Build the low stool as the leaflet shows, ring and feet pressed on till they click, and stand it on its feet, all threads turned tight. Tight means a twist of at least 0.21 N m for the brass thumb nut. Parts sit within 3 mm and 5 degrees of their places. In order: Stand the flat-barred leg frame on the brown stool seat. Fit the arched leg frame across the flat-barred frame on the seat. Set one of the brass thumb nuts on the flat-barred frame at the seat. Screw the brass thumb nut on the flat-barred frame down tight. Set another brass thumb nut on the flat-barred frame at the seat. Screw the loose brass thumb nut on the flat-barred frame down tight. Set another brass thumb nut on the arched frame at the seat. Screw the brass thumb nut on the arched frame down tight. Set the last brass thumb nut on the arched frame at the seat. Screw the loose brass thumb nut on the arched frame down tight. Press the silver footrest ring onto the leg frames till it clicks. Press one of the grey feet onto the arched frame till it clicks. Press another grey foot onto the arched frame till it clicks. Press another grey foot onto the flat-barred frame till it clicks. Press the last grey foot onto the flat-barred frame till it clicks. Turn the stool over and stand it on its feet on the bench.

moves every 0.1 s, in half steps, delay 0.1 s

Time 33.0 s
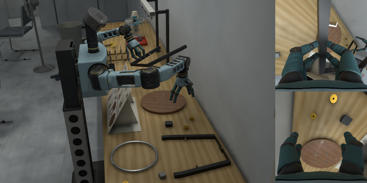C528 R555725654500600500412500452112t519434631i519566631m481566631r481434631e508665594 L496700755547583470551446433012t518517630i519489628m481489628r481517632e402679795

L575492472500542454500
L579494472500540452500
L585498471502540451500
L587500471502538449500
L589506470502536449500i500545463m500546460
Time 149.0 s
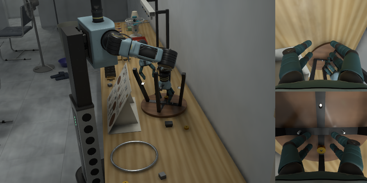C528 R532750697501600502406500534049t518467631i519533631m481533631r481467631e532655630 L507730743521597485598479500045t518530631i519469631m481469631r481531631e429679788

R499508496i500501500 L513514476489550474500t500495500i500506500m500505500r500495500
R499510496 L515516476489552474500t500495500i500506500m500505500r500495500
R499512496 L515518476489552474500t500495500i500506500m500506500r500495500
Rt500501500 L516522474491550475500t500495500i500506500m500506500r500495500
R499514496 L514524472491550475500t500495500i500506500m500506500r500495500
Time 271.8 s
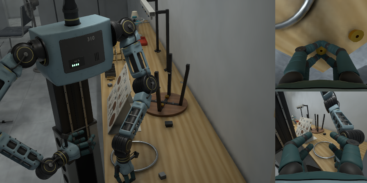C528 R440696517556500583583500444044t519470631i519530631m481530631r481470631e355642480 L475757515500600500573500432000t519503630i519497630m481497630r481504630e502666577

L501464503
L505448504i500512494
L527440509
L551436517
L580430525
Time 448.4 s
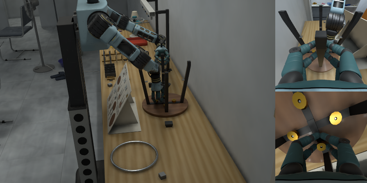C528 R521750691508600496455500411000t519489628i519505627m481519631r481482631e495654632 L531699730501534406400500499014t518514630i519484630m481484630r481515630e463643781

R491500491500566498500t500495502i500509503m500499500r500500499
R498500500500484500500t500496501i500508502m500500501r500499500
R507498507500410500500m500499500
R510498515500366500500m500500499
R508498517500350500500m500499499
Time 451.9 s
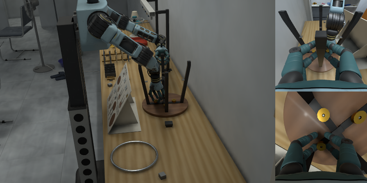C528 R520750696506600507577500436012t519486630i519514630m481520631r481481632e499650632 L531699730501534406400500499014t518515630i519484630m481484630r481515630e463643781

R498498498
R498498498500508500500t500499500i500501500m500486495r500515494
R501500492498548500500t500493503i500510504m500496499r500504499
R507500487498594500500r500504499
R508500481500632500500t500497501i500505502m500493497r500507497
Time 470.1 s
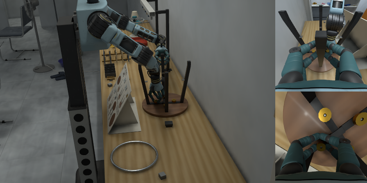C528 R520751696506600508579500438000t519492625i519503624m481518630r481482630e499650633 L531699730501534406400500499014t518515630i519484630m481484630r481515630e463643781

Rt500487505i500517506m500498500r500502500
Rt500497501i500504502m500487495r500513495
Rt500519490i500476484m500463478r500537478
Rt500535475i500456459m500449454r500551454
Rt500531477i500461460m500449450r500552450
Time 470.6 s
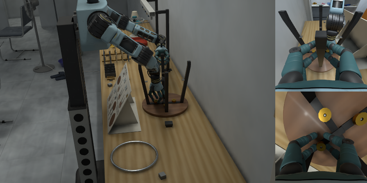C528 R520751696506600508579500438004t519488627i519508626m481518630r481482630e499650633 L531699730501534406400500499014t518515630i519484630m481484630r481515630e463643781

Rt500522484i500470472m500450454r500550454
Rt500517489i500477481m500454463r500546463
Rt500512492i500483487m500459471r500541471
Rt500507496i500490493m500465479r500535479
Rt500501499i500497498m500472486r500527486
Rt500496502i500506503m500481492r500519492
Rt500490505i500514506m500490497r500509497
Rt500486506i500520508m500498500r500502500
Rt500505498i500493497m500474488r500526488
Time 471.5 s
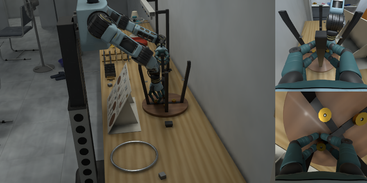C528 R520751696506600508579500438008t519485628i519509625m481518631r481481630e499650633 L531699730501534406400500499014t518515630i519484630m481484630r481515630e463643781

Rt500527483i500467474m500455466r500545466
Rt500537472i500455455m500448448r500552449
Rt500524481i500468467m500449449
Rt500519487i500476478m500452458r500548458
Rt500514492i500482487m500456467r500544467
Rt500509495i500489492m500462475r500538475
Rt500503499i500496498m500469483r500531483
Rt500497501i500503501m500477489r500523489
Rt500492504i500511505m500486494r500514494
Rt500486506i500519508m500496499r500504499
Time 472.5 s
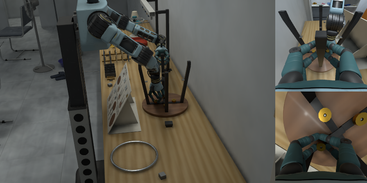C528 R520751696506600508579500438000t519491625i519502621m481518630r481482630e499650633 L531699730501534406400500499014t518515630i519484630m481484630r481515630e463643781

Rt500495503i500508505m500487495r500513495
Rt500517491i500479487m500463478r500537478
Rt500535476i500458462m500449455r500551455
Rt500532476i500460461m500449450r500551450
Rt500521484i500472474m500450453r500550453
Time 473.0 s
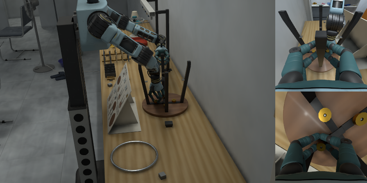C528 R520751696506600508579500438000t519493624i519502620m481517630r481482630e499650633 L531699730501534406400500499014t518515630i519484630m481484630r481515630e463643781

Rt500516489i500479484m500454462r500546463
Rt500511493i500486490m500459471r500541471
Rt500506497i500492495m500465479r500535479
Rt500501500i500499500m500472486r500527486
Rt500495503i500508504m500481492r500519492
Rt500489505i500516507m500490497r500509497
Rt500486506i500521509m500498500r500502500
Rt500505498i500494497m500474488r500526488
Rt500527483i500466474m500455466r500545467
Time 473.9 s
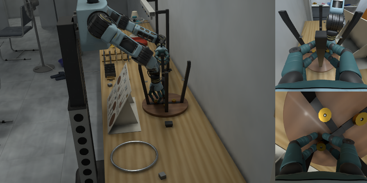C528 R520751696506600508579500438015t519482629i519514626m481519631r481481630e499650633 L531699730501534406400500499014t518515630i519484630m481484630r481515630e463643781

R500500498500502500500t500537472i500455455m500448448r500552449
R500500498500512500500t500524480i500468468m500449449
R502498496500524500500t500518487i500477480m500452458r500548458
R502498496502532500500t500513492i500483488m500456467r500544467
R501498494502536500500t500508496i500490494m500462475r500538475
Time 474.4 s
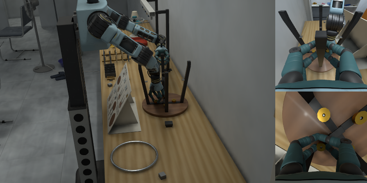C528 R520751696506600507576500434000t519493623i519500618m481517630r481483630e499650633 L531699730501534406400500499014t518515630i519484630m481484630r481515630e463643781

R501498494500538500500t500503500i500497499m500469483r500531483
R501498494500536500500t500497502i500504503m500477489r500523489
R502498496500528500500t500492504i500512506m500486494r500514494
Rt500486506i500520509m500495499r500504499
Rt500495502i500508504m500487495r500513495
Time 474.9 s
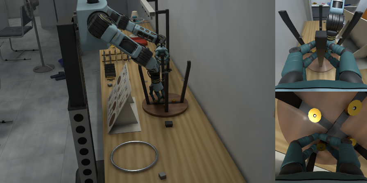C528 R521751695508600506558500419000t519489626i519505621m481518630r481482630e498651633 L531699730501534406400500499014t518515630i519484630m481484630r481515630e463643781

Rt500517491i500479487m500463478r500537478
Rt500535475i500457461m500449454r500551455
Rt500532476i500460461m500448449r500552450
Rt500521485i500473476m500450454r500550455
R498500496500508500500t500516490i500480485m500454463r500546464
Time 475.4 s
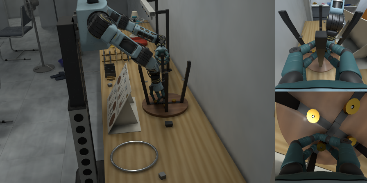C528 R521751695508600506556500417000t519493624i519500619m481517630r481482630e498651633 L531699730501534406400500499014t518515630i519484630m481484630r481515630e463643781

R497500494500524500500t500511494i500487491m500459472r500541472
R497500494500530500500t500505498i500493496m500466480r500534480e492510501
Rt500500501i500500501m500473487r500527487
Rt500494503i500508504m500482492r500518492
Rt500489505i500516507m500491497r500509497
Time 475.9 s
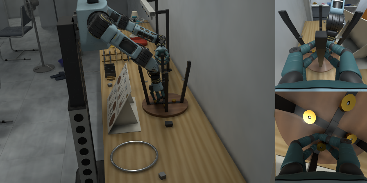C528 R521751695509600505546500411000t519491625i519502620m481518630r481482630e498652632 L531699730501534406400500499014t518515630i519484630m481484630r481515630e463643781

Rt500486505i500520508m500497499r500502500
Rt500506497i500493496m500473487r500526488
Rt500527483i500466474m500454466r500545467
R498500496500502500500t500537472i500455456m500447448r500551449
R498500496500510500500t500524481i500468469m500448449r500551450
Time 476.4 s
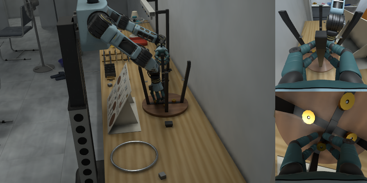C528 R521751695509600504545500410000t519492625i519504621m481519630r481483630e497652632 L531699730501534406400500499014t518515630i519484630m481484630r481515630e463643781

R497500494500520498500t500519487i500477480m500450457r500548458
R497500494500526498500t500514492i500483488m500455466r500544467
R497500494500528500500t500508495i500489493m500460474r500538475
R497500494500522500500t500503499i500496498m500467482r500532482
Rt500498502i500503502m500474488r500524489
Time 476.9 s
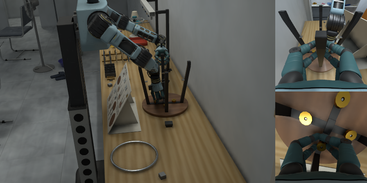C528 R521751694509599503535500406000t519492624i519501619m481519630r481483630e497652632 L531699730501534406400500499014t518515630i519484630m481484630r481515630e463643781

Rt500492504i500512506m500483494r500515494
Rt500487506i500519509m500493498r500505499
Rt500493503i500511506m500488496r500510497
Rt500515492i500481489m500464479r500535480
Rt500534477i500459464m500449456r500550457
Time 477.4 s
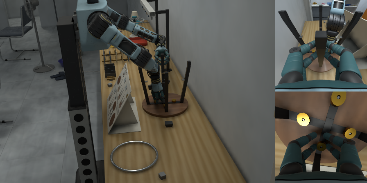C528 R521751694509600503530500405018t519481630i519515626m481520631r481481630e497652632 L531699730501534406400500499014t518515630i519484630m481484630r481515630e463643781

Rt500532475i500460460m500448451r500551452
Rt500514491i500480484m500458472r500540473
R500498500t500493504i500508506m500484494r500514495
Rt500480508i500527512m500503501r500495501
Rt500480508i500528511m500504501r500494502
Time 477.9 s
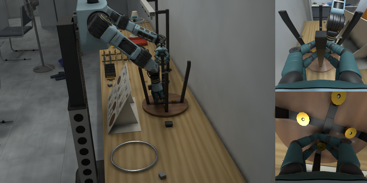C528 R521751694509600503529500404000t519490626i519503621m481520631r481482630e497652632 L531699730501534406400500499014t518515630i519484630m481484630r481515630e463643781

Rt500486504i500521507m500504500r500493501 Lt500490496i500516494r500484493
Rt500496501i500509502m500503500
Rt500501500i500502501m500501500r500498500
Ri500499501r500501500
Rt500502500m500499500
hold
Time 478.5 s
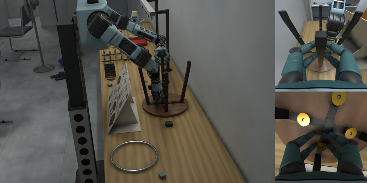C528 R521751694510600503529500404035t519474632i519526631m481524631r481476631e497652633 L531699730501534406400500499014t518514630i519484631m481484630r481515630e463643781

R498498498500482502500i500499500
R498498500500458502500t500503500i500499500m500498500r500503500
R498496500500454502500t500513499i500489500m500488500r500511500
Rr500511500
R498498500500484500500t500507499i500488500m500495500r500501500
Rt500504500i500495500m500501499
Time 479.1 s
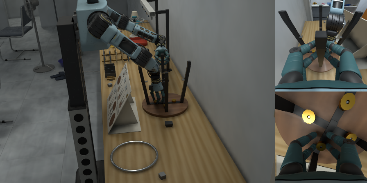C528 R521751695508600504548500412018t519484631i519519631m481519632r481480632e498652632 L531699730501534406400500499014t518514630i519484631m481484630r481515630e463643781

Rt500501500m500494498r500507498
Rt500510496i500487494m500480492r500522492
Rt500520489i500471483m500464481r500537481
Rt500526482i500462471m500454467r500546467
Rt500519487i500472478m500456470r500544470
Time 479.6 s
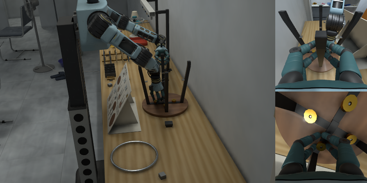C528 R521751695508600504550500413000t519494628i519505628m481518632r481482632e498652633 L531699730501534406400500499014t518514630i519484631m481484630r481515630e463643781

Rt500512493i500480486m500463478r500537478
Rt500506497i500489493m500471486r500529486
Rt500499500i500498498m500480492r500521492
Rt500493503i500507502m500490497r500511497
Rt500492503i500509503m500492498r500509498
Rt500495502i500506502m500489497r500511497
Rt500513493i500483490m500468484r500532484
Rt500528482i500463471m500452464r500548464
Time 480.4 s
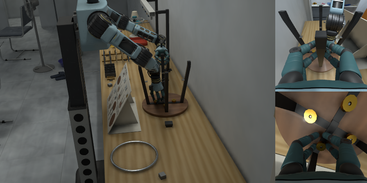C528 R521751695508600504550500413008t519487630i519512629m481519632r481481632e498652633 L531699730501534406400500499014t518514630i519484631m481484630r481515630e463643781

Rt500532474i500458457m500446447r500554446
Rt500524481i500466468m500448453r500552453
Rt500519487i500472477m500452463r500548463
Rt500513491i500479484m500458471r500542471
Rt500508495i500486490m500465479r500536479
Rt500502498i500495496m500472486r500528486
Rt500496502i500504502m500482493r500519493
Rt500490504i500513505m500492497r500509497
Ri500513505r500509497
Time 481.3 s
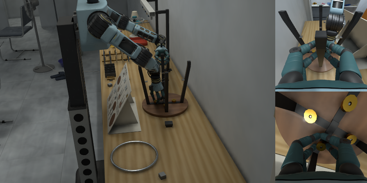C528 R521751695508600504550500413000t519493626i519504624m481518632r481482632e498652633 L531699730501534406400500499014t518514630i519484631m481484630r481515630e463643781

Rt500505498i500494497m500475489r500525489
Rt500525485i500467475m500454468r500546468
Rt500537470i500454451m500445442r500555442
Rt500528477i500464461m500446444r500555443
Rt500522483i500470472m500449453r500552453
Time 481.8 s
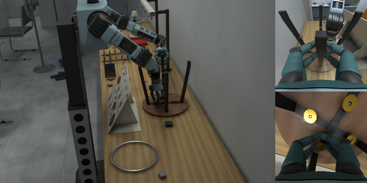C528 R521751695508600504550500413000t519494625i519503623m481517632r481482632e498652633 L531699730501534406400500499014t518514630i519484631m481484630r481515630e463643781

Rt500517488i500476480m500453463r500548463
Rt500512492i500483486m500458471r500543471
Rt500507496i500490493m500465480r500536479
Rt500501500i500498499m500472487r500528487
Rt500495503i500506503m500481493r500519493
Rt500489505i500515506m500491497r500509497
Rt500490504m500492497r500509497
Rt500505498i500494497m500475489r500525489
Rt500526484i500467476m500454468r500546468
Rt500537470i500454452m500445442r500555442
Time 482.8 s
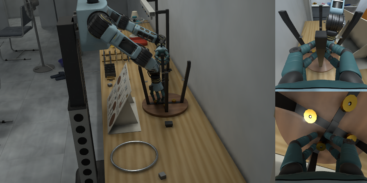C528 R521751695508600504550500413014t519485629i519515628m481518632r481481632e498652633 L531699730501534406400500499014t518514630i519484631m481484630r481515630e463643781

Rt500527477i500465463m500446443r500555443
Rt500521484i500472474m500449453r500552453
Rt500516489i500478483m500453463r500548463
Rt500511493i500485489m500458471r500543471
Rt500506497i500492495m500465479r500536479
Rt500500501i500500501m500472486r500528486
Rt500495504i500508505m500482493r500519493
Rt500489505i500516507m500491497r500509497
Rt500492503i500512505m500489496r500512496
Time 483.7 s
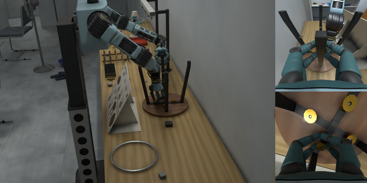C528 R521751695508600504550500413000t519490627i519507624m481518632r481482632e498652633 L531699730501534406400500499014t518514630i519484631m481484630r481515630e463643781

R500498496502508500500t500513492i500483489m500464479r500537479
R499498494502520500500t500532477i500460465m500448455r500552455
R499498494500530500500t500535472i500456455m500445443r500555442
R499498492500536500500t500523482i500469470m500447449r500554448
R499498492500538500500t500518487i500475480m500451458r500550458
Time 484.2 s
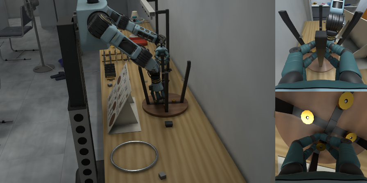C528 R521751694508600504541500409000t519494624i519502620m481517631r481482632e498652632 L531699730501534406400500499014t518514630i519484631m481484630r481515630e463643781

R499498492500540500500t500514491i500482487m500455467r500546467
R499498494500532500500t500509495i500489493m500461475r500540475
Rt500503499i500496498m500468483r500533483
Rt500497502i500504503m500477490r500524490
Rt500492505i500512506m500486495r500515495
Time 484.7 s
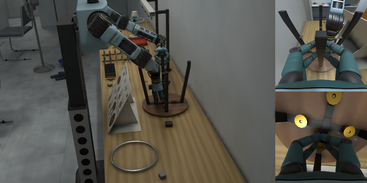C528 R522751693509600502522500403000t519493625i519503621m481518632r481482632e497652632 L531699730501534406400500499014t518514630i519484631m481484630r481515630e463643781

Rt500489505i500516507m500492497r500509497
Rt500503499i500497499m500475489r500526489
Rt500524485i500470479m500454468r500546468
Rt500537470i500455454m500445442r500556442
Rt500527477i500464462
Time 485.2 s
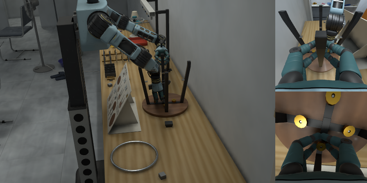C528 R522751694509600502521500402000t519494625i519504622m481518632r481482632e497652632 L531699730501534406400500499014t518514630i519484631m481484630r481515630e463643781

Rt500522483i500471472m500447450r500553450
Rt500518488i500477482m500451460r500550460
Rt500513492i500483488m500456469r500545469
Rt500507496i500490494m500462477r500539477
Rt500502500i500498499m500469485r500531485 Li500517493
Rt500496503i500506503m500478491r500522491
Rt500491505i500514507m500488496r500513496
Rt500490505i500515507m500491497r500509497
Rt500507496i500491496m500470485r500531485
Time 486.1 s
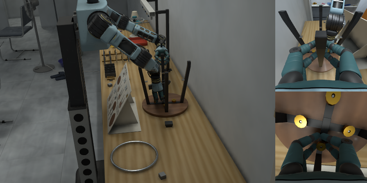C528 R522751693509600502521500402002t519489628i519507624m481518632r481481632e497652632 L531699730501534406400500499014t518514630i519484631m481484630r481515630e463643781

Rt500527482i500465473m500451463r500549463
Rt500536470i500455453m500445442r500556442
Rt500525479i500467466m500446445r500555445
Rt500520485i500474477m500449455r500552455
Rt500515490i500481485m500453464r500547464
Rt500510494i500487491m500459473r500542473
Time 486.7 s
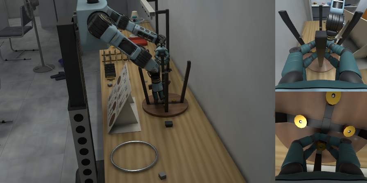C528 R522751694509600502522500402000t519493625i519502620m481518632r481482632e497652632 L531699730501534406400500499014t518514630i519484631m481484630r481515630e463643781

Rt500505498i500494497m500466481r500535481
Rt500499501i500502502m500474488r500527488
Rt500494504i500510505m500483494r500518493
R498498496500508498500t500489505i500516507m500492497r500509497
R498500496500520498500t500494503i500509504m500486495r500515495
R498500496500526498500t500516491i500480488m500461477r500539477
Rt500533476i500459463m500447453r500554453
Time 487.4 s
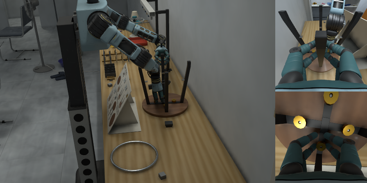C528 R521751693509600501516500401013t519485630i519514627m481519632r481481632e497652632 L531699730501534406400500499014t518514630i519484631m481484630r481515630e463643781

Rt500534472i500458457m500444442r500555442
R500500498500506500500t500523482i500470471m500446449r500553449
Rt500518487i500477481m500451459r500548460
Rt500513491i500483488m500462471r500535473 L497498494500500500500
Rt500522484i500474477m500462463r500533469
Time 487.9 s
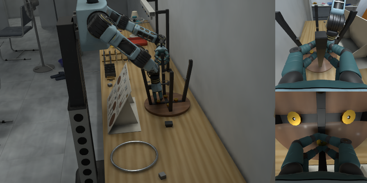C528 R521751693509600500509499400000t519494625i519502620m481505627r481500624e496653633 L531699730501534406400500499012t518513629i519485631m481484630r481514630e463643781

Rt500487507i500520511m500507504r500489507
Rt500483507i500522511m500514504r500481507
Rt500480506i500526510m500519503r500475506
R504498498t500487502i500522506m500520502r500476504
R506496499500484498500i500510502m500516500r500486501
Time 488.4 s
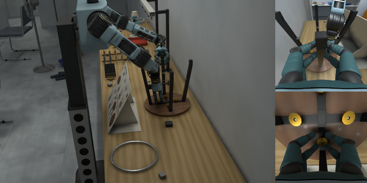C528 R521751693509600500509500400029t519476632i519521630m481519631r481482631e496653632 L531699730501535406400500499012t518513629i519485631m481484630r481515630e463643781

R512494503502464498500t500499499i500503500m500505499r500495500
R519494504502446498500i500499500m500499500
R521494506502438500500t500501500i500498500r500501500
R516496502500450500500r500501500
R510496501
